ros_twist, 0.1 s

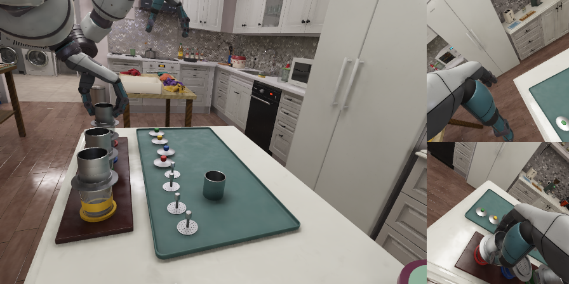R 581 -36 130, 0 0 -100, 100 -4 0, 45, tips 21 24 153, 30 89 154, 5 90 154. L 819 189 384, 0 0 -100, -100 0 0, 119, tips 22 14 152, 30 -130 154, 6 -130 154. Camera 607 -798 353, 39 83 -39, 92 -38 11

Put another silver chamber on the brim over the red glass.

right_twist: {linear: {x: 0.001, y: 0.000, z: -0.005}, angular: {x: 0.00, y: 0.00, z: 0.00}}
right_gripper: {position: 0.046}
right_thumb: {thumb_x: -0.005, thumb_y: -0.065, thumb_z: 0.005}
right_index: {index_x: 0.004, index_y: 0.036, index_z: 0.005}
right_middle: {middle_x: -0.004, middle_y: 0.030, middle_z: 0.005}
left_twist: {linear: {x: 0.000, y: 0.000, z: 0.000}, angular: {x: 0.00, y: 0.00, z: 0.00}}
left_gripper: {position: 0.119}
left_thumb: {thumb_x: 0.000, thumb_y: 0.000, thumb_z: 0.000}
left_index: {index_x: 0.000, index_y: 0.000, index_z: 0.000}
left_middle: {middle_x: 0.000, middle_y: 0.000, middle_z: 0.000}
